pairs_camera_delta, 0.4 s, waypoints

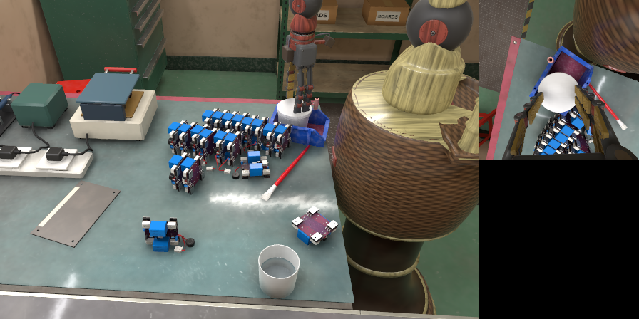R 162 -175 1164, 0 77 64, 32 60 -73, 70. Camera 722, 0 -77 -64

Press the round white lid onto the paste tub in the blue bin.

position x=+0 y=+5 z=+5 rotation rx=+0.0 ry=-0.1 rz=+0.1
